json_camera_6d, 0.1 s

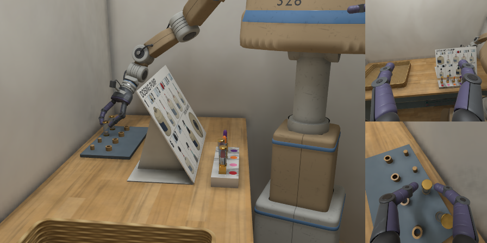R -280 4 1420, -44 83 -33, -79 -18 59, 30, tips 0 -24 146, 0 23 146. L 367 -229 780, -97 10 21, 18 -27 95, 126, tips 0 75 146, 0 -74 147. Base. Camera 1354, -1 -95 -30
{"right": {"position": [-0.280, 0.004, 1.420], "rotation": [-0.435, -0.522, -0.733, -0.786, -0.178, 0.593], "gripper": 0.030, "thumb": [0.000, -0.024, 0.146], "index": [0.000, 0.023, 0.146]}, "left": {"position": [0.367, -0.229, 0.780], "rotation": [-0.154, -0.957, -0.244, 0.177, -0.270, 0.947], "gripper": 0.126, "thumb": [0.000, 0.075, 0.146], "index": [0.000, -0.074, 0.147]}, "base": [0.000, 0.000, 0.000]}

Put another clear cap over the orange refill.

{"right": {"position": [-0.281, 0.006, 1.420], "rotation": [-0.436, -0.522, -0.733, -0.785, -0.177, 0.593], "gripper": 0.022, "thumb": [0.000, -0.019, 0.146], "index": [0.000, 0.019, 0.146]}, "left": {"position": [0.367, -0.229, 0.780], "rotation": [-0.153, -0.958, -0.244, 0.177, -0.269, 0.947], "gripper": 0.126, "thumb": [0.000, 0.075, 0.146], "index": [0.000, -0.074, 0.147]}, "base": [0.000, 0.000, 0.000]}
